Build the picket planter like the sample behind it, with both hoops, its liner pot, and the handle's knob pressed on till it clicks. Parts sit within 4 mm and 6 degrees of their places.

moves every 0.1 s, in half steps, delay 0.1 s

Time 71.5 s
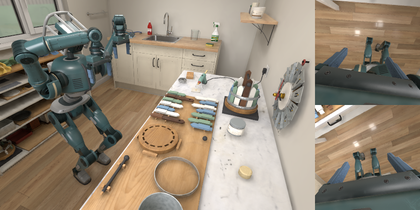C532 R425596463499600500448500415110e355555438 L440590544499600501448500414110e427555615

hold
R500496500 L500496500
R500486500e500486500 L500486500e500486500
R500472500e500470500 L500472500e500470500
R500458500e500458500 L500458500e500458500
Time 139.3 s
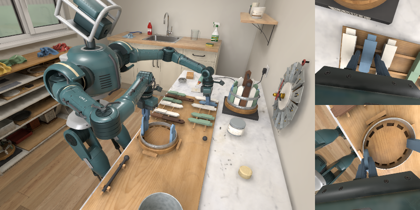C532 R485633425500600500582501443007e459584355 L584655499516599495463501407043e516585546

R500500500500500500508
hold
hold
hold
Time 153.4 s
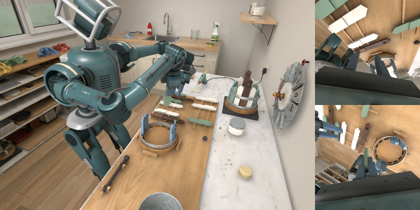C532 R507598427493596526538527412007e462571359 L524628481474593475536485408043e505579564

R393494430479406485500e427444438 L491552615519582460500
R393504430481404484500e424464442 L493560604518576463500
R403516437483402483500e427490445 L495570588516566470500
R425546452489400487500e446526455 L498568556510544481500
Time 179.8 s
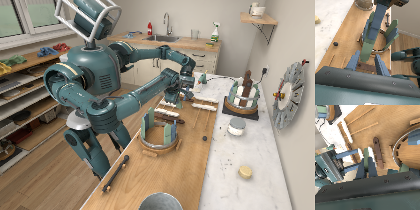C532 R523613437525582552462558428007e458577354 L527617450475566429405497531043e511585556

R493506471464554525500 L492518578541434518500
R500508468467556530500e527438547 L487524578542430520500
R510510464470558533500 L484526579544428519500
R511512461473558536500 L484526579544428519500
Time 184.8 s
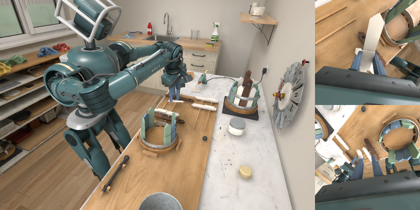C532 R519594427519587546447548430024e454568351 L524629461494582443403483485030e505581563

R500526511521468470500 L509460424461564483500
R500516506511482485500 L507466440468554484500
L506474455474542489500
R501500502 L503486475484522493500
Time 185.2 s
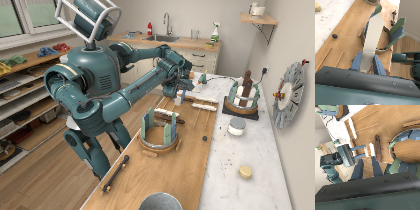C532 R520598429523576560472565429024e452576348 L526621446475567430405496531030e512586554

hold
hold
hold
R505516513
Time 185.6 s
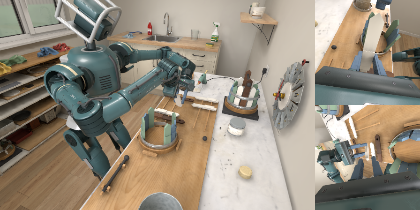C532 R520598429523576560471564429024e452576348 L526620444472564429407499536030e512587553

R511532528498500501500 L500500500
R515546539
R516552541e526514522 L500500500500502500500
R514548537e520514518
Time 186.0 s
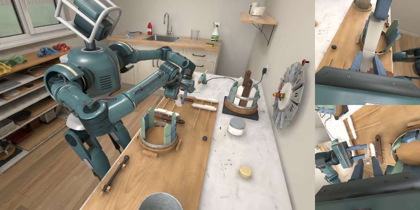C532 R522605435522577560471564428024e456579352 L526620444472564429407499536030e512586553

R511536528e517508517
R506520515e507510506
Re503504503
R500500500
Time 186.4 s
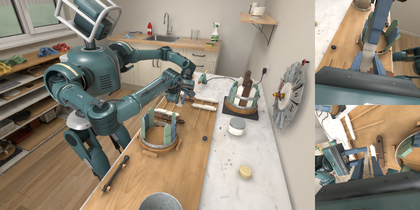C532 R524612440522577560471564429024e459580354 L526620444471564429407499537030e512586553

R500500500500500500476
hold
hold
hold
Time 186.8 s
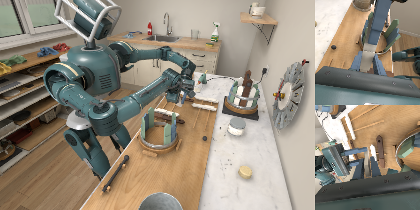C532 R524612440522577560471564429009e459580354 L526620444471564429407499537030e512586553

hold
hold
L500500500500500500513
hold
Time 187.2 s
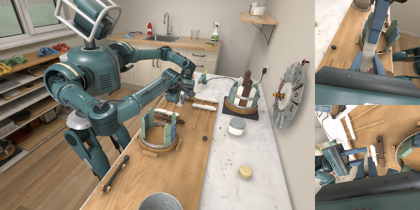C532 R524612440522577560471564429007e459580354 L526620444471564429407499537032e512586553

hold
hold
hold
hold
R492486486494490500500 L504488520504494500500
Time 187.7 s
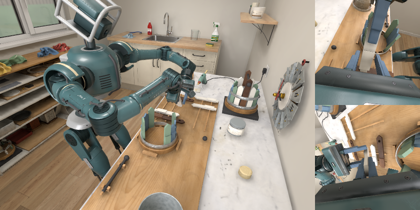C532 R524612440522577560471564429007e459580354 L526620444471564429407499537043e512586553

R485470472487478499500 L506482538510484503500
R481450467476458499500 L497502546523462510500
R478438470466440500500 L481530546537440518500
R472432468460428501500 L474546542544428519500
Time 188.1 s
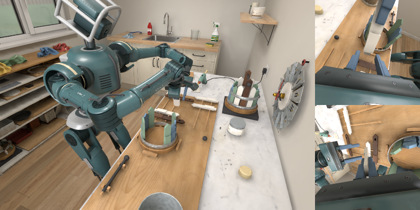C532 R520602434507586551494551414007e461573357 L525621453485574434401489511043e508581560

R465436460460424496500 L471552541544426519500
R452446448465418492500e504446522 L468552540545426521500
R439458438470412488500e487456499 L467552541545424521500
R425476428476408483500e459462467 L465550542547424521500
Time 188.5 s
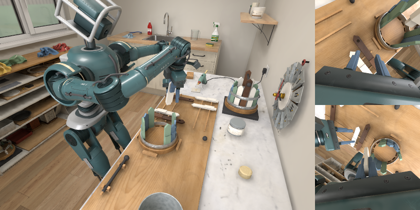C532 R510591423490596525549527417007e462562362 L518632462502591459413481454043e508577559

R416488421482404481500e436460445 L465550543547426521500
R410496417486402482500e417460436 L463552542544426519500
R411502419486400482500e411474436 L464554540541432518500
R421518428489400483500e415494441 L473552530531450514500
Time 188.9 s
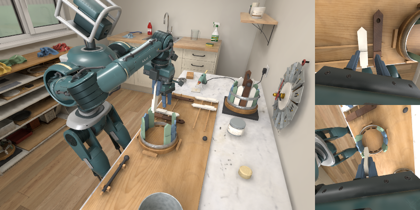C532 R492589406493600507594509468007e446555349 L511643471502600492450494413043e514576550

R434538440490398487500e428518447 L485546517518470508500
R456570459495398491500e451544457 L492528507508486503500
R477594479498402494500e475560469
R493600494499414498500e493558481
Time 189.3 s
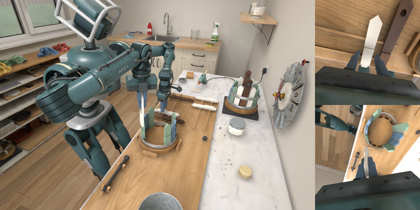C532 R482603397499600501592501539007e435563340 L508649473499600500463500407043e516578546

R505588507499432498500
R518566519500458500500
R528546528500482500500
R523540521
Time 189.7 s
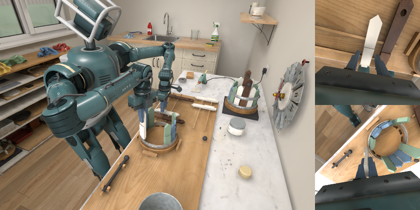C532 R485618400499600500573501568007e440570341 L508649473499600500463500407043e516578546

R511538511
R501524502502500499500
R500508500
hold
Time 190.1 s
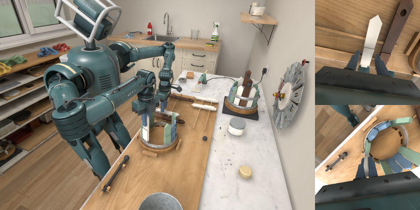C532 R486623402499600501573500568007e441573341 L508649473499600500463500407043e516578546

hold
L500504500
R500502500 L500508500
R503504501499500498500 L499510498
R503504501 L499510498
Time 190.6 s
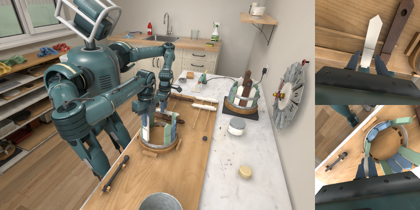C532 R486623402499600501573500568007e441573341 L508650473499600500463500407043e516579546

R500504500 L500510500
R500506500 L500510500
R500506500 L500510500
R499504498 L499510498
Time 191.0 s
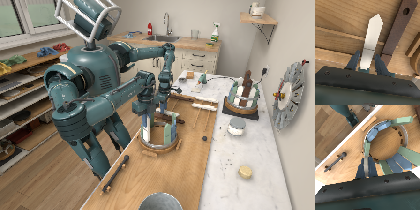C532 R487624402500600501573500568007e441574341 L508652473499600500463500407043e516580546

R499504498 L500510500e501498497
R500506500 L500510500
R498508501 L500508500
R498508501
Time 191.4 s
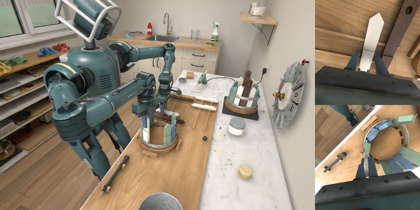C532 R487625402500600500573500568007e441574341 L508654473499600500463500407043e516580545

R500510500
R500510500
R500510500
R501510502
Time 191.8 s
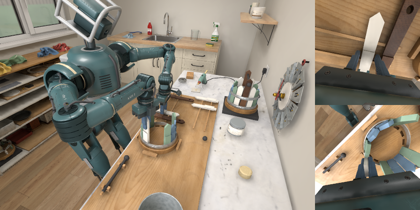C532 R487627402500600500573500568007e441575341 L508655473499600500463500407043e516580545

R501508502
hold
hold
R500500500500500500510 L502500499500500500478
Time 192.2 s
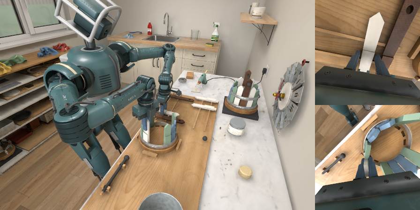C532 R487629402500600500573500568007e441575341 L508655473499600500463500407043e516580545

R500500500500500500508
L500500500
R500500500
hold
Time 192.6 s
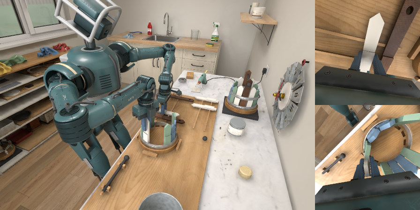C532 R487629402500600500573500568015e441576341 L508655473499600500463500407030e516580545

hold
hold
R500474500500500500509 L501474497497502499500
R500446500 L504448494495508498500
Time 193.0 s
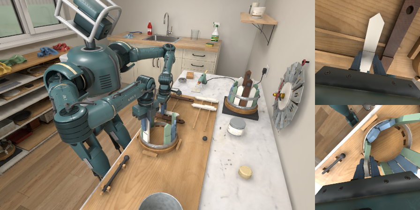C532 R487627402500600500573500568019e441575341 L508653472500600500463499407030e516580546

R503414503502498499500e500456506 L515438479482530492500
R513396510507494497500 L526442462467554487500
R541398533522484489500 L533446453459568482500
R570416559538474481500 L535452448456572481500
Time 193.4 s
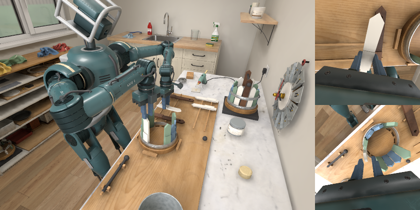C532 R490607405503600507569492572024e442567343 L513640466504598478434487426030e513577552

R589438575548466475500 L534456448456574481500e480504531
R595456579550464470500 L534456448456574481500
R592478576547466467500e532544516 L530454450453574479500
R584496568543472466500e527546515 L528454451453574479500
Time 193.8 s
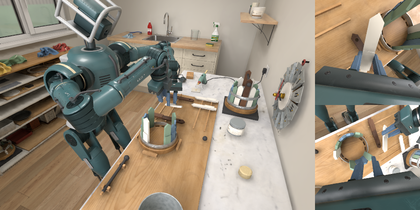C532 R509597421516589543545454577024e449572347 L520631455496585447405481477030e509579558

R566508554534478472500 L527456453455570479500
R543510535522486481500 L523458459460566481500
R522506517511494489500 L517464467466556483500
L511472474473544487500
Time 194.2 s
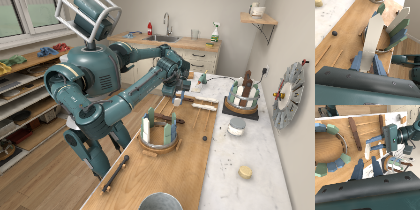C532 R519598429523577560529436571024e453580349 L525622446477568431404494526030e511585555

R501502502502500499500 L505486485484524493500
hold
L500500500
hold
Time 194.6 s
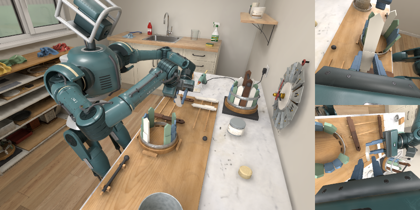C532 R519598429523576561528435571024e453580349 L526620444472564429407499536030e512587553

R501502502
R505516513498500501500
R510532526
R514546537
R516554541
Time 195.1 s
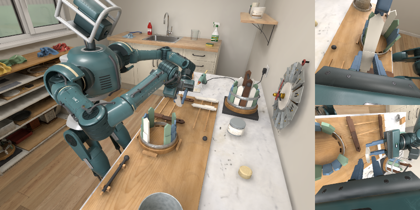C532 R521603433523577560529436571024e456582351 L526620444472564429407499536030e512587553

R514550535
R511536528500500500500
R506520515
hold
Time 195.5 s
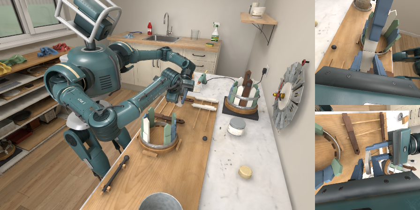C532 R523612440522577560529436571024e459586355 L526620444472564429407499536030e512587553

R500500500
R500498500500500500476
hold
hold
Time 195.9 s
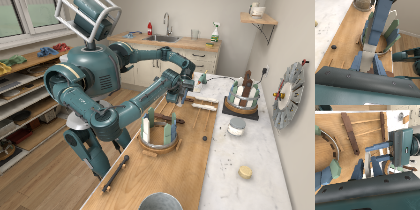C532 R524612440523577560529436571015e459586355 L526620444472564429407499536030e512587553

hold
hold
hold
L500500500500502500513
hold
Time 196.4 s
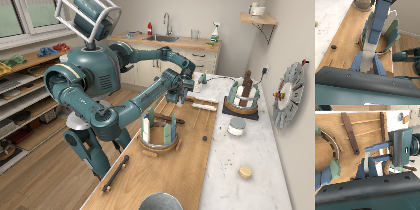C532 R524612440523577560529436571007e459586355 L526620444472564429407499536030e512587553

hold
hold
hold
hold
R492486486495508504500e492478490 L509486518502496499500
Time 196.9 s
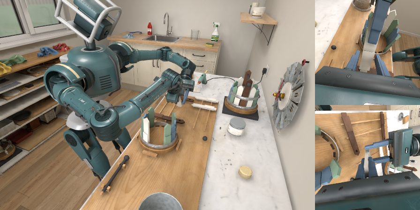C532 R524612440523577560529436571007e459586355 L526620444471564429407499537043e512587553

R485468473490520508500e488458485 L523476538504490500500
R478442472482540515500e493430494 L549484554515470505500
R475426475475560525500e502404510 L573504560526446511500
R475416469470572529500e506390526 L589516562532432516500
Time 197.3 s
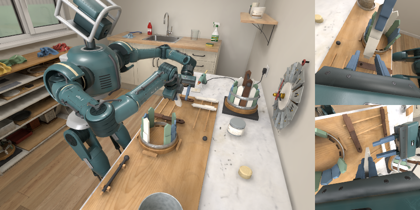C532 R520603435527584547549446569007e458572354 L533618452481569430403495522043e509582558

R472418461473576530500e502396533 L590522561534426515500
R470432445477582530500e490412525 L590524561536424516500
R465448428484588532500e481432512 L591524563536424516500
R466468408493592531500e468458489 L589526564536426516500
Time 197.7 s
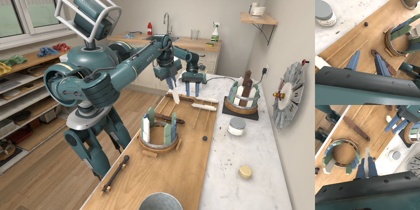C532 R514588425524596515589472536007e456553359 L552622466506584446407485467043e509577558

R467484393498596527500e459478473 L588532567536424516500
R467496386501598525500e453492462 L584542566536424516500
R467506388503600525500e452498461 L578556564536428514500
R471530404504602520500 L563576553530442510500
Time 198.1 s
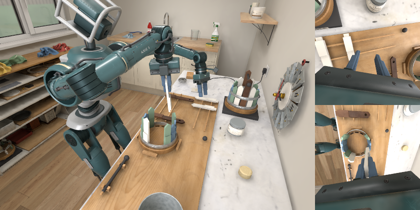C532 R507585403510600501594491468007e447551352 L571630480517596477440491420043e514574549

R477556425503602514500 L545590538520458507500
R487588456502602510500 L523584521510476505500e516526468
R495608481502598506500 L507564508e509520484
R497608497501584502500 L500534500
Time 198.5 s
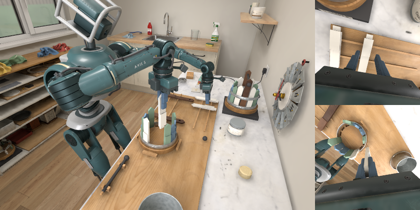C532 R503599389499600500548500412007e442557346 L579646487516599494463500407043e517579542

R497594508500568500500
R496570527500542500500e511516502 L499500498
R497548542500518500500
R500538532
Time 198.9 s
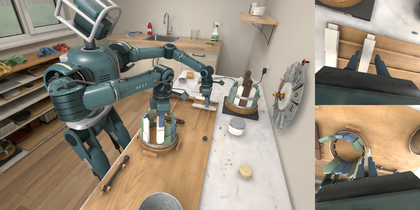C532 R502617392499600500508500400007e444561346 L579649486516599494463500407043e517579542

R499538515
R499526503 L499500498503500501500
hold
L500500500500500500500
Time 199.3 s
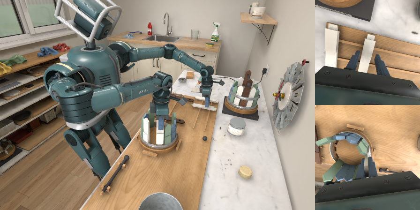C532 R502623396499600500508500400007e445563346 L579649486516599495463501407043e518579541

hold
hold
R501502502 L500504500
R501504502 L500508500
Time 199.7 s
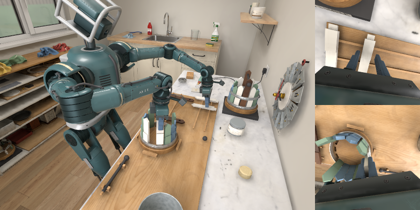C532 R502623396499600500508500400007e446563346 L579649486516599494463501407043e518580542

R501506502 L500510500
R500508500 L500510500
R500508500 L500510500
R500508500 L501510502
